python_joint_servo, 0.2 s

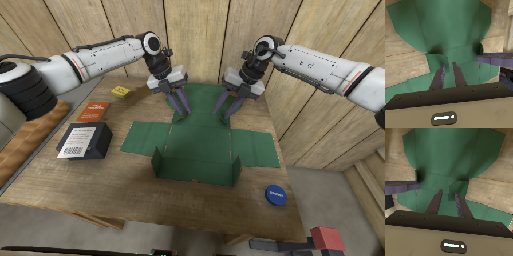R joints 85 23 -88 62 -78 74 -140, 590 -77 60, 1 36 -93, -6 -93 -36, 41. L joints 85 18 -90 54 107 -75 29, 598 63 58, -2 -39 -92, -5 -92 39, 25. Torso joints 317. Base. Camera 147 6 482, 65 4 -76, 6 -100 0
right.servo_j([1.477, 0.400, -1.531, 1.082, -1.361, 1.299, -2.441])
right.gripper.move(0.041)
left.servo_j([1.487, 0.319, -1.564, 0.938, 1.864, -1.307, 0.510])
left.gripper.move(0.025)
torso.move(0.317)
base.move(0.000, 0.000, 0.000)

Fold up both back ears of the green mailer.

right.servo_j([1.416, 0.414, -1.505, 1.087, -1.347, 1.222, -2.483])
right.gripper.move(0.025)
left.servo_j([1.438, 0.316, -1.539, 0.925, 1.876, -1.263, 0.476])
